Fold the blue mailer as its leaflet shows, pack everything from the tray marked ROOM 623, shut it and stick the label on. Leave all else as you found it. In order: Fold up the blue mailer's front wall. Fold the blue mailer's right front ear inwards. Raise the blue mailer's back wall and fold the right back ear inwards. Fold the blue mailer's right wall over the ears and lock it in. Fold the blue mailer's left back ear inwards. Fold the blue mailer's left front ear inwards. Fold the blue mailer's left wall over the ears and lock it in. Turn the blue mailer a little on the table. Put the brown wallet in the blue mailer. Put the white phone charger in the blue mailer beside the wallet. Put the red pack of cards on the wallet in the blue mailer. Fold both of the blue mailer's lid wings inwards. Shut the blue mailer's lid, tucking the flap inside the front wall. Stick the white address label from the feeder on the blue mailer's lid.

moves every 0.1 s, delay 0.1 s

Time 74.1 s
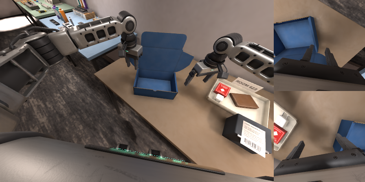C555 R587600333500600501404500472107e618547266 L494588356508600504418504558040e428539316 E509555

R541503491500482500500 L492487509502518498500
R541503490500481499500 L492487509501518498500
R540502490500481499500 L492487509501518498500
R540502491500482500500 L491488509502518497500
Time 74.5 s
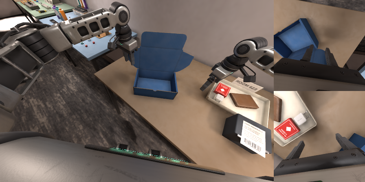C555 R605601329500600501416500446107e623545257 L491582360512599503437505578040e426537315 E509555

R541502491500482500500 L491488509502518497500
R541503491500482499500e506493490 L492487509502518498500
R541503490500482499500e506492490 L492487508502518498500
R540502490500481500500 L492487508502518498500
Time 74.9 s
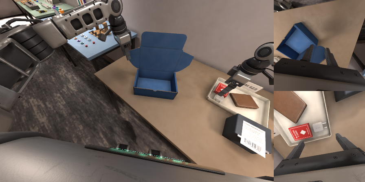C555 R623602325500600500434500425107e626542252 L487577364517599502461505592040e424535315 E509555

R540502491500481500500 L491487509502518498500e500491501
R541502491500482500500 L492487509502518498500
R541503490500482499500 L492488508502518497500
R540503490500482499500 L492488508502518497500
